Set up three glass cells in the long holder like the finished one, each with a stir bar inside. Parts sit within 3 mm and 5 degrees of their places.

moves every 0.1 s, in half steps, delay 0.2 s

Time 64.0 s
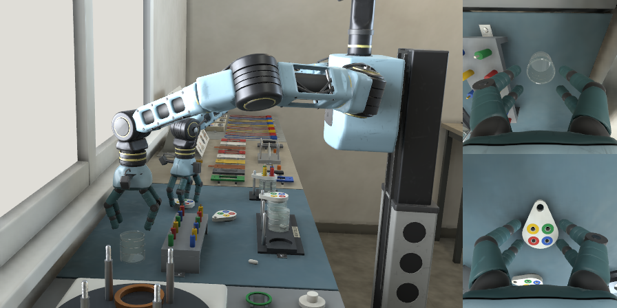C513 R468622634500600500548500588052t519466631i519534631m481534632r481466631e521536681 L446603536500600500400500504057t519537631i519464631m481464631r481537631e512520507

Rt500511497i500482495m500481495r500519495
R504494500t500512497i500481495m500480495r500520495
R515472490500496500500m500481495
R534444478502492500500
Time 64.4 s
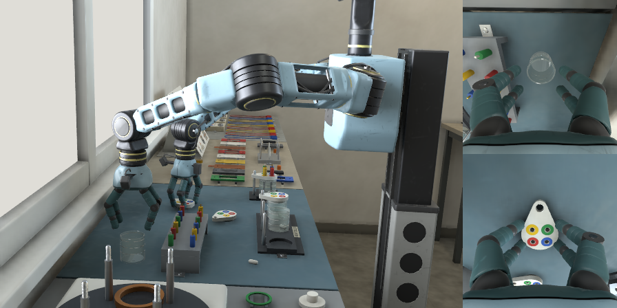C513 R468622634500600500548500588043t519470631i519530631m481530631r481470631e521536681 L447603536500600500400500504057t519537631i519464631m481464631r481537631e512520507

R568428453504484498500
R597424430504480498500
R620432411506476497500
R629438404506474497500
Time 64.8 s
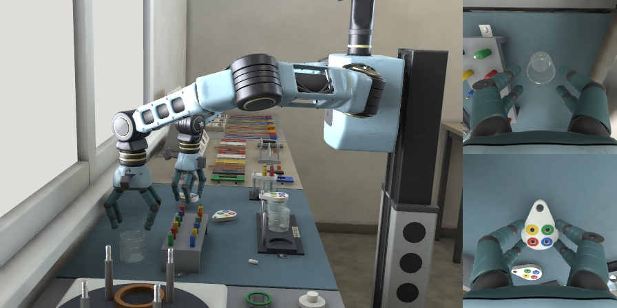C513 R473615630500600501545499589042t519471630i519529631m481530631r481470631e521532683 L446603536500600500400500504057t519537631i519464631m481464631r481537631e512520507

R633446402506472497500
R635452402506472495500e484468443
R639456401506472495500
R638458399506472497500
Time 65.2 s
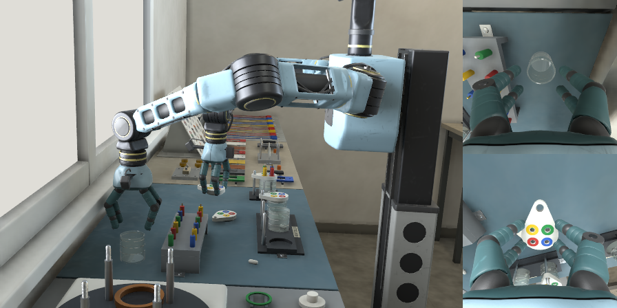C513 R491605617500600504533496594042t519471630i519529631m481530631r481470631e520524680 L447603536500600500400500504057t519537631i519464631m481464631r481537631e512520507

R640464399506474497500
R637474401504474498500
R618494417504478498500
R592512436502480498500
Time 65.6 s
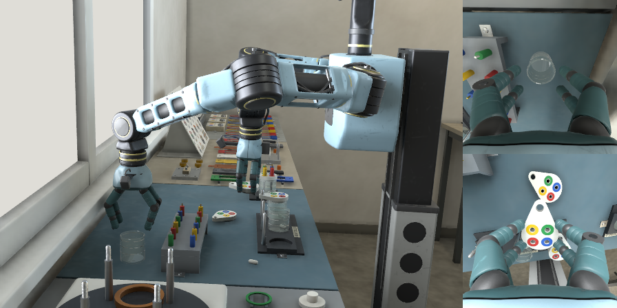C513 R517597597500600508515492599042t519471630i519529631m481530631r481470631e517520666 L447603536500600500400500504057t519537631i519464631m481464631r481537631e512520507

R556522462502488498500
R526520483
R510514497
hold
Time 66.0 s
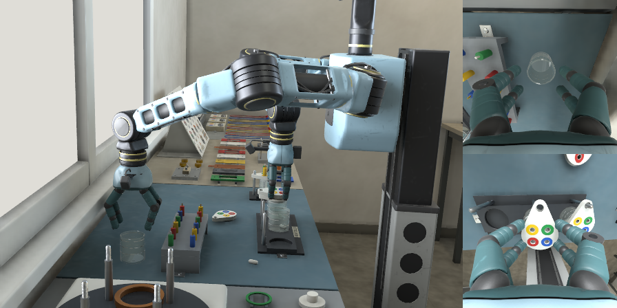C513 R534598585500599511503489599042t519471630i519529631m481530631r481470631e517521651 L447603536500600500400500504057t519537631i519464631m481464631r481537631e512520507

hold
R502498500
hold
hold
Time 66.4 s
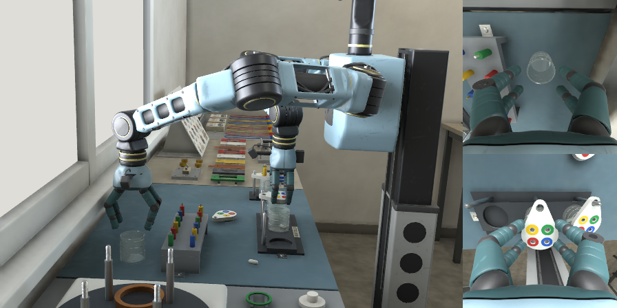C513 R535600585500599511502489599042t519471630i519529631m481530631r481470631e517522650 L447603536500600500400500504057t519537631i519464631m481464631r481537631e512520507

hold
R502502502500498500500
R500506502
R500512500
R500516500500498500500
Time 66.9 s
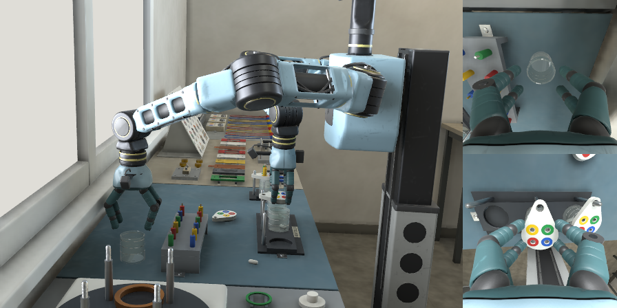C513 R535600584500599511502489599042t519471630i519529631m481530631r481470631e517522649 L447603536500600500400500504057t519537631i519464631m481464631r481537631e512520507

R502522502
R502524502
R502520502498500500500
R502514500
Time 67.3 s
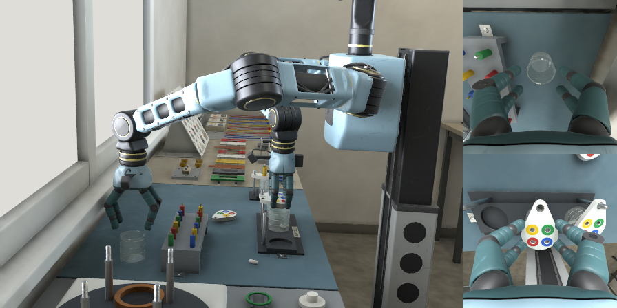C513 R534602584501599511501489599042t519471630i519529631m481530631r481470631e517524649 L447603536500600500400500504057t519537631i519464631m481464631r481537631e512520507

R502508498498508500500
R500504496498512500500
R500502498494512501500
R502504500488506501500
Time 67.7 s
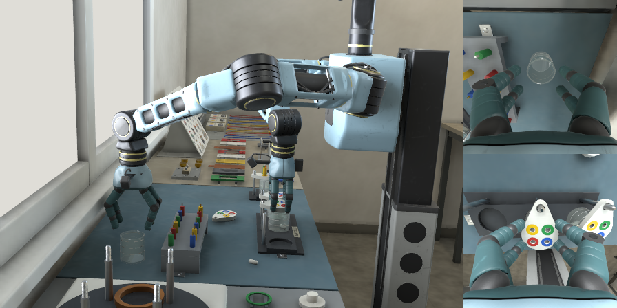C513 R534606584501599510503490599042t519471630i519529631m481530631r481470631e517525649 L446603536500600500400500504057t519537631i519464631m481464631r481537631e512520507

R500506504484498502500
R503506506484494502500
R503506506488492501500
R504504504494494501500
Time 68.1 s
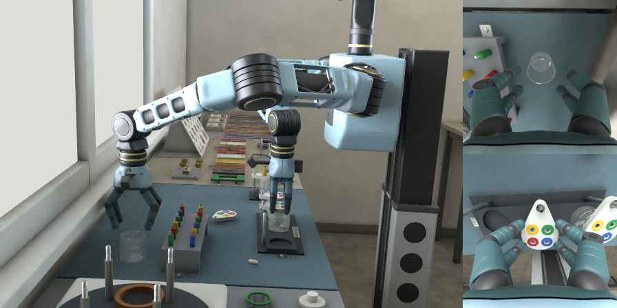C513 R534607584500600503506497600042t519471630i519529631m481530631r481470631e517526651 L447603536500600500400500504057t519537631i519464631m481464631r481537631e512520507

R504504502
hold
R502500502500498500500
R502500502
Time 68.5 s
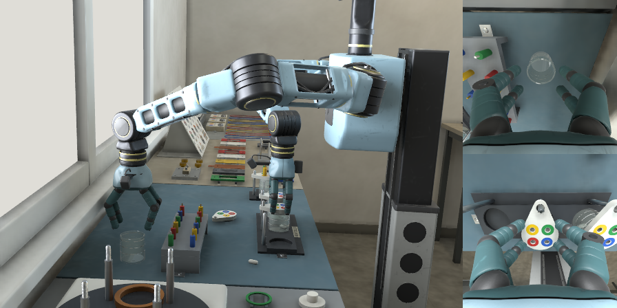C513 R535607584500600500503500600042t519471630i519529631m481530631r481470631e517526654 L447603536500600500400500504057t519537631i519464631m481464631r481537631e512520507

hold
Rt499507499i501486497m501485497r501514497
R502500500500500500500t500503499i500495499m500495499r500505499
Rt500499500i500501500m500501500r500499500
Rt500497500i500503500m500503500r500497500
R502500502t500495500i500505500m500505500r500495500
